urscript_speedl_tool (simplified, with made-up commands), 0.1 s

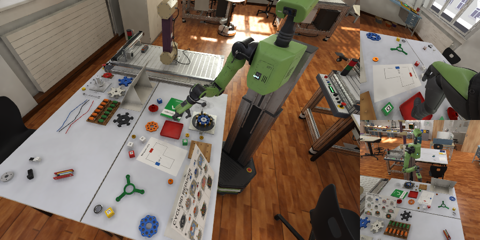R 38 827 757, 0 100 0, -95 0 -32, 32, tips 16 15 108, 15 80 109, 6 44 74, -10 40 66. Base. Camera 1789, 2 74 67, 100 -3 0

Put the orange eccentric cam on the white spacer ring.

speedl(in_tool([-0.001, -0.001, 0.066, 0.00, 0.00, 0.00]), a=5)
rq_move(171)
set_thumb([0.000, 0.000, 0.000])
set_index([0.000, 0.000, 0.000])
set_middle([0.000, 0.000, 0.000])
set_ring([0.000, 0.000, 0.000])
set_base([0.000, 0.000, -0.01])
